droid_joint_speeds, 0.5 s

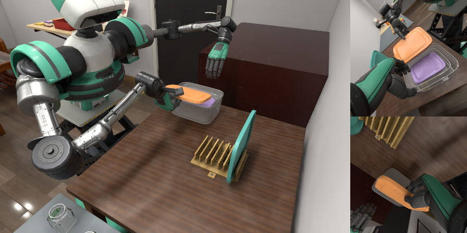R joints 70 34 -66 124 78 -65 171, 369 125 979, -1 99 -16, 3 -16 -99, 0, tips 14 41 124, 23 54 125, 6 53 125, -10 43 56, -22 42 51. L joints 66 83 -45 97 124 -94 -73, 418 365 995, 0 0 -100, 2 100 0, 50, tips 15 -14 125, 21 -79 125, 4 -80 125, -12 -80 122, -28 -82 110. Torso joints 217. Base. Camera 740 -557 1427, -40 71 -58, 87 49 0

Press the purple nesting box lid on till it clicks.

[-0.35, -0.90, 0.37, -0.39, -0.58, -0.86, 0.03, 1.00, 0.000, 0.000, 0.000, 0.000, 0.000, 0.000, 0.000, 0.000, 0.000, 0.000, 0.000, 0.000, 0.000, 0.000, 0.000, 0.00, 0.00, 0.00, -0.01, 0.00, 0.00, -0.01, 0.47, 0.000, 0.000, 0.000, 0.000, 0.000, 0.000, 0.000, 0.000, 0.000, 0.000, 0.000, 0.000, 0.000, 0.000, 0.000, 0.000, 0.000, 0.000, 0.000]
